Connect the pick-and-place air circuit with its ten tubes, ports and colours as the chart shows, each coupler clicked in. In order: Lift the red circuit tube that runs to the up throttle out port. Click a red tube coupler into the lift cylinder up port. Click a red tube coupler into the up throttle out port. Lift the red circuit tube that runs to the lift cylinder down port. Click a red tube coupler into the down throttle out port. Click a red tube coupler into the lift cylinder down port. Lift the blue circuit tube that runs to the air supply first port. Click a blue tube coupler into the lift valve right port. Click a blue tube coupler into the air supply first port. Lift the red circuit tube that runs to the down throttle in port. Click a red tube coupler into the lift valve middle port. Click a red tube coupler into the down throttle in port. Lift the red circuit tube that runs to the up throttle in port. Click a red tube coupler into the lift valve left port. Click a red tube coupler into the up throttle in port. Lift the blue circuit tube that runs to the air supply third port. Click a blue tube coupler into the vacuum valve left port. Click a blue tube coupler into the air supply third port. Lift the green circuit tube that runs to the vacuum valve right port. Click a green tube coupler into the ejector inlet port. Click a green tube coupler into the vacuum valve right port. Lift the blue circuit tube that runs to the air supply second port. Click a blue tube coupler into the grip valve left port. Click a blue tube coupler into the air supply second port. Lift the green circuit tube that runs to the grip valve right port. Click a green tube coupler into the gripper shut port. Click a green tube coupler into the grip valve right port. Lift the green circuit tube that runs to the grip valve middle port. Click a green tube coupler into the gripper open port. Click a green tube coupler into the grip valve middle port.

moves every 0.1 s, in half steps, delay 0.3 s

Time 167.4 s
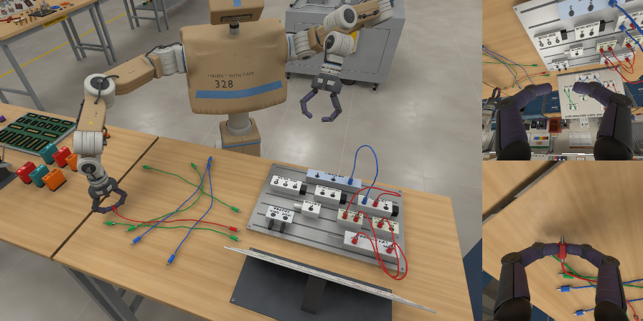C543 R376705415500600500579500561007t500488629i500511630e378614467 L553640447476588460585500448030t500524630i500477631e607577515

R504422506497540467500e480474521 L420548506502540496500
R508422506500542462500i500478484e485468520 L420552506501540498500
R514420507502542461500e489472517 L422552507500540500500
R521422506505540460500e496474512 L426552505501540503500
R528422507509540457500e497476510 L424554504500540504500
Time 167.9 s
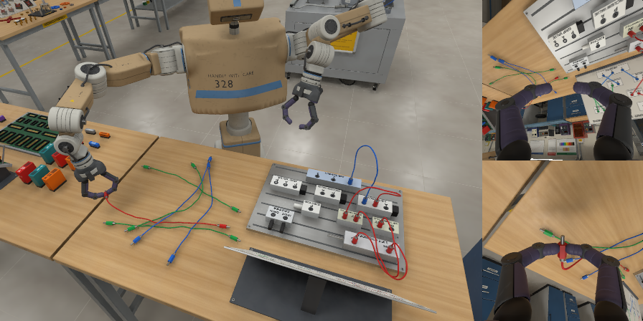C543 R376685415521597493591483537007t500488629i500511630e371606474 L533650448470591470565497424030t500524630i500477631e597580502

R534424508513536457500e501476507 L424552504499538506500
R542426510516534456500e504480506 L427554503500538509500
R549430509520532456500e499488506 L439550500498530508500
R555432510524530454500e496494507 L452540498499520506500
R561434513526524455500e495500506 L475522501
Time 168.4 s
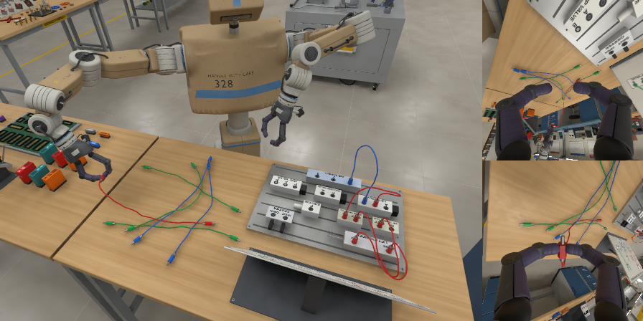C543 R383665416552584486585447501007t500488629i500511630e368600479 L512665450459590485534499406030t500524630i500477631e585588490

R568438512528520454500e492508507 L493506501499502502500
R577440512533516454500e493516501
R581442512536512456500e496522495
R582442511540508457500e503524490
R583440509543502459500e509522482
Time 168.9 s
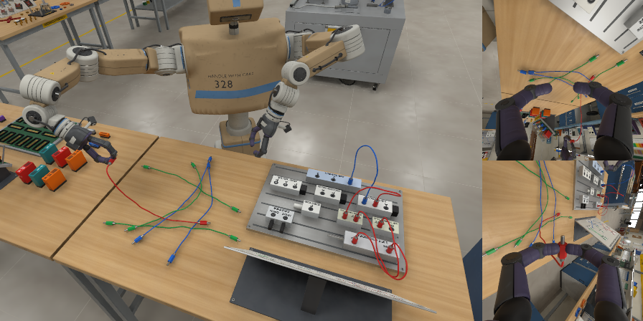C543 R399647418579560487553422467007t500488629i500511630e365600482 L503672449454588490522500402030t500524630i500477631e580593486

R583436509543496464500
R580432510542492470500e530508464 L503496504
R568426508537490476500
R550422508527492482500
R528422507514496489500
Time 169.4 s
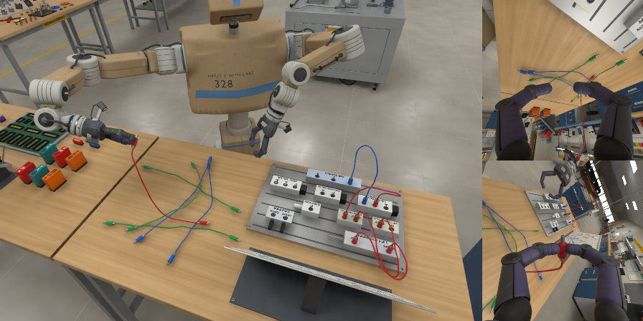C543 R421630419595531502525428435007t500488629i500511630e368604477 L503672449454588490522500402030t500524630i500477631e580593486

R511426505505498496500
R502438505
R503448504
R503458504i500477483
R504466505
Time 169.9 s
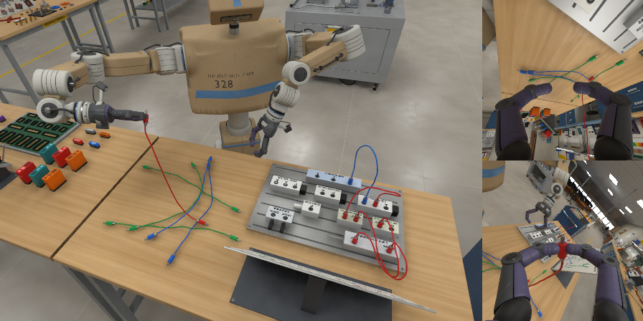C543 R430610420597520511521437425007t500488629i500511630e374596474 L503672449454588490522500402030t500524630i500477631e580593486

R504470505
R503474504
R503478504
R502480505
R502480505
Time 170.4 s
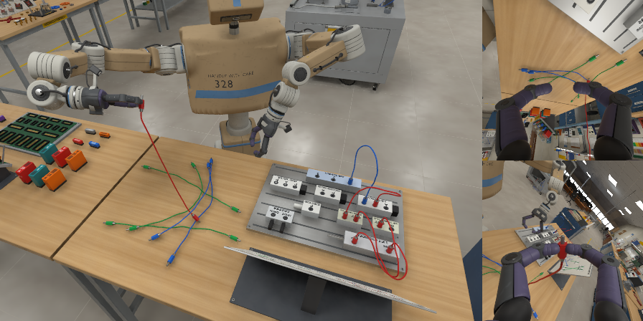C543 R430601420597519511521437425007t500488629i500511630e376591475 L503672449454588490522500402030t500524630i500477631e580593486

R507476508500498500500
R531468523500492500500
R557462538500486500500
R570456547500482500500
R572456548500480500500
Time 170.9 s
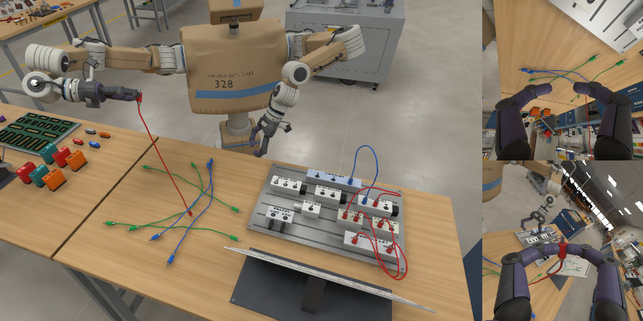C543 R431595421597519513522438425007t500488629i500511630e378588475 L503672449454588490522500402030t500524630i500477631e580593486

R572462548500480500500e527490487
R568470546498480499500e522500484
R568482546498480499500e519512481
R568492546500480500500e516524477
R570498547501482498500e519528476
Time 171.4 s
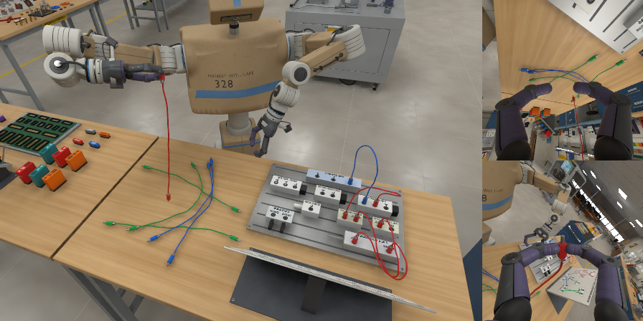C543 R449585432594520529535437430007t500488629i500511630e384585473 L503672449454588490522500402030t500524630i500477631e580593486

R568498546501482498500e525526473
R568498546500482500500e529522474
R568498546500482500500e535518475
R569498545501482498500e544514475
R564498542501482498500e548508477
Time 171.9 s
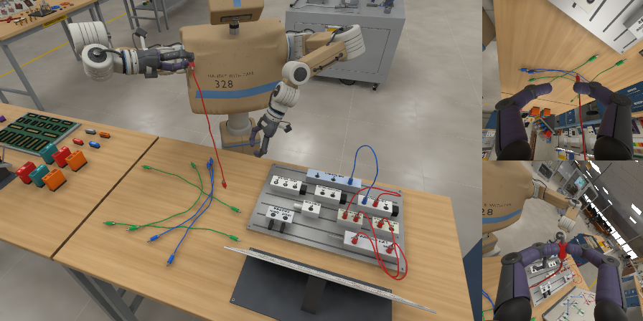C543 R467584444587520545547437438007t500488629i500511630e389591466 L503672449454588490522500402030t500524630i500477631e580593486

R540498527e531504487
R516498513498496499500e514500494
Re503498499
R500498504500500500500
Rt500513492i500477482
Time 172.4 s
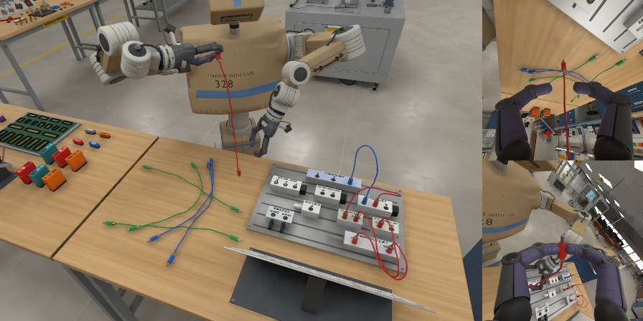C543 R481584453580520556555437444007t500488629i500511630e397594462 L503672449454588490522500402030t500524630i500477631e580593486

R502498505
hold
B500506493
B501518479
B503532462
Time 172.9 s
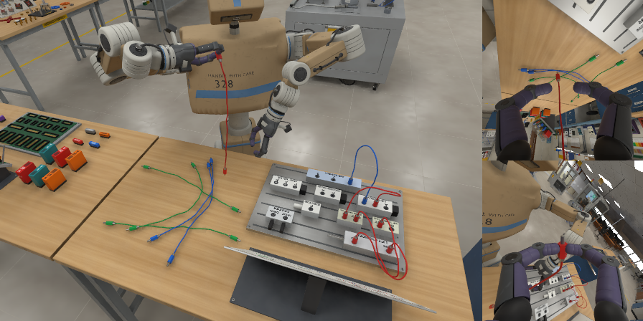C543 R481584453580520557555437445007t500488629i500511630e397594462 L503672449454588490522500402030t500524630i500477631e580593486

B504543447
B505552437
B506556433
B506554435
B505550440
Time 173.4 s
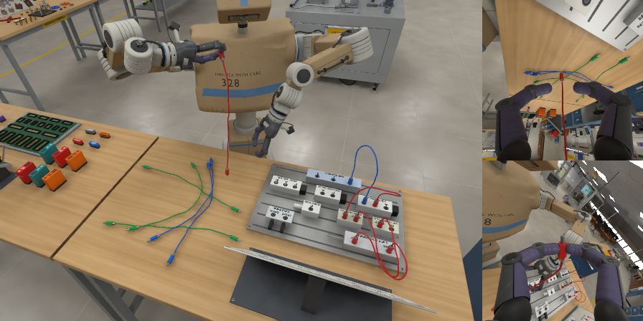C543 R485584456586520546547437438007t500488629i500511630e404594477 L506672449453588496509500400030t500524630i500477631e589593473

B503539453
B502527467
B501513484
hold
hold
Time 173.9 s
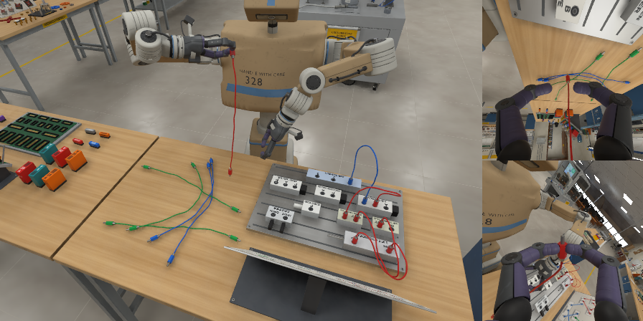C543 R492584458594520527533437430007t500488629i500511630e415594496 L511672448453588506488500401030t500524630i500477631e596593456

hold
hold
hold
hold
hold
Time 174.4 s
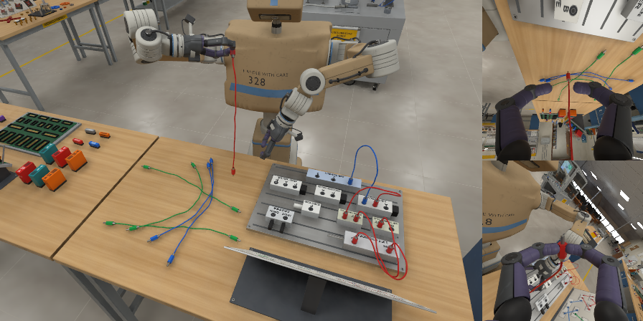C543 R491584459595520525532437429007t500488629i500511630e416594496 L511672448454588506487500401030t500524630i500477631e596593455

hold
hold
hold
hold
hold
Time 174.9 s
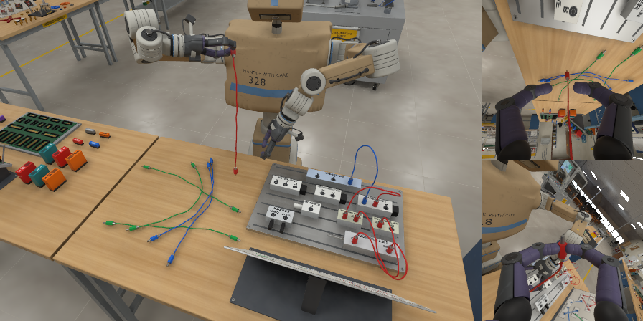C543 R491584459595520526532437429007t500488629i500511630e416594496 L511672448454588506487500401030t500524630i500477631e596593455

hold
hold
hold
hold
hold
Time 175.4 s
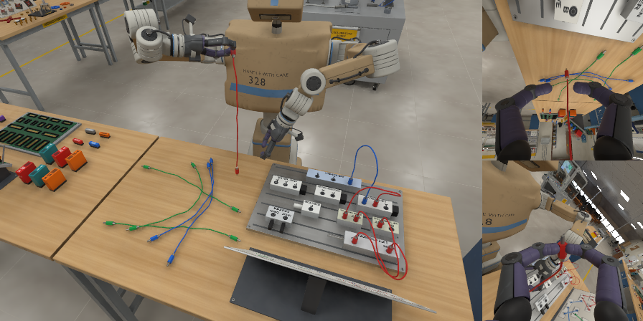C543 R491584459595520526532437429007t500488629i500511630e416594496 L511672448454588506487500401030t500524630i500477631e596593455

hold
hold
hold
hold
hold
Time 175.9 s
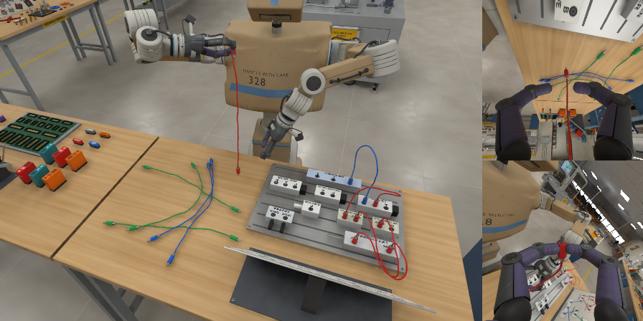C543 R491584459595520526532437429007t500488629i500511630e416594496 L511672448454588506487500401030t500524630i500477631e596593455

hold
hold
hold
hold
hold
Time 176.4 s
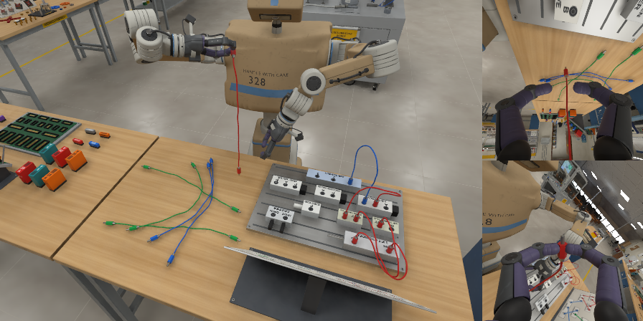C543 R491584459595520526532437429007t500488629i500511630e416594496 L511672448454588506487500401030t500524630i500477631e596593455

hold
hold
hold
hold
Rt500513493i500477481
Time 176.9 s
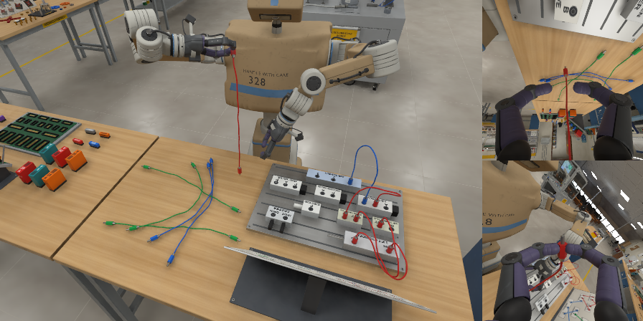C543 R491584459595520526532437429007t500488629i500511630e416594496 L511672448454588506487500401030t500524630i500477631e596593455

hold
hold
hold
hold
hold
hold
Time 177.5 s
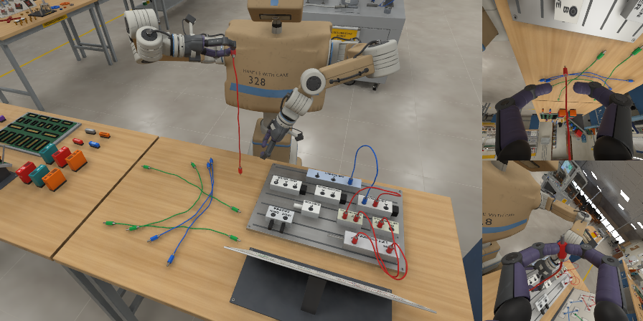C543 R491584459595520526532437429007t500488629i500511630e416594496 L511672448454588506487500401030t500524630i500477631e596593455

hold
L492516503500498500500
L479536502501496498500
L467554503501496498500
L460564504503494499500
L454566506503492499500
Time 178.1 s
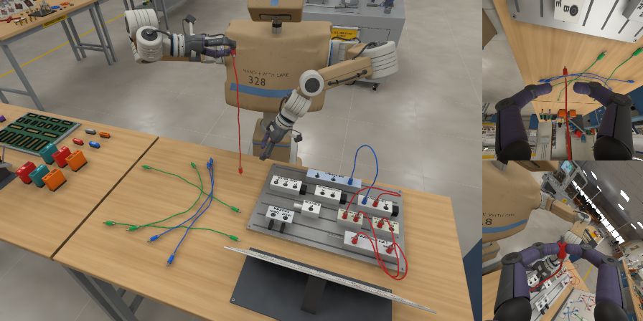C543 R492584459595520526532437429007t500488629i500511630e416594496 L509676448454589506488501401030t500524630i500477631e593595454

L453560505501494498500
L454548506500494500500
L459534506
L467522503
L474514502498498499500
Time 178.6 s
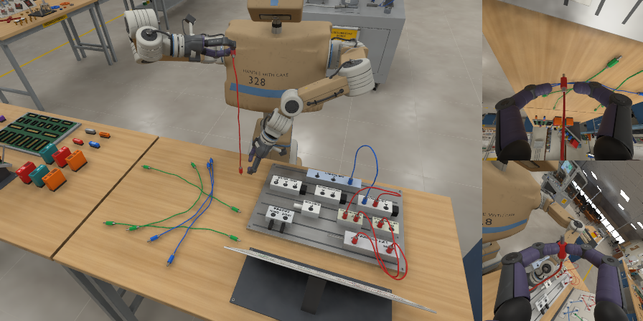C543 R491584459595520526532437429007t500488629i500511630e416594496 L496693449455589506493504400030t500524630i500477631e578608454

L487506503
hold
hold
hold
hold
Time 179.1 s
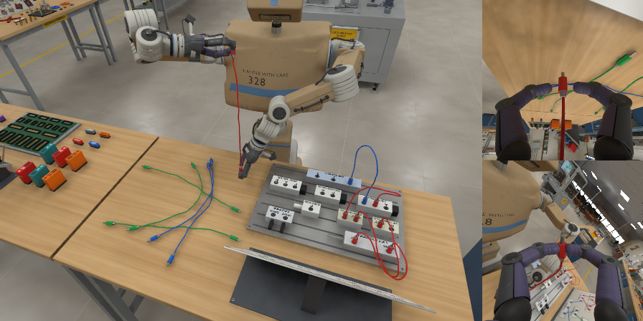C543 R491584459595520526532437429007t500488629i500511630e416594496 L490697449456590505495503400030t500524630i500477631e572611455

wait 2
Lt500494500i500505500
hold
Lt500495500i500505500
Li500505500
Lt500498500i500505500
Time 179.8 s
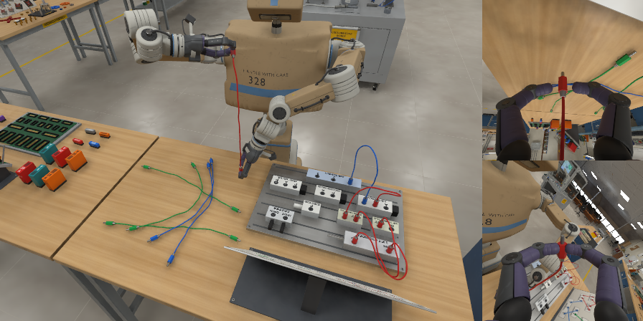C543 R491584459595520526532437429007t500488629i500511630e416594496 L490697449456590505495503400023t500519630i500480631e572611455

Lt500498500i500505500
Lt500497500i500505500
Lt500497500i500505500
Lt500496500i500505500
Lt500498498i500505497
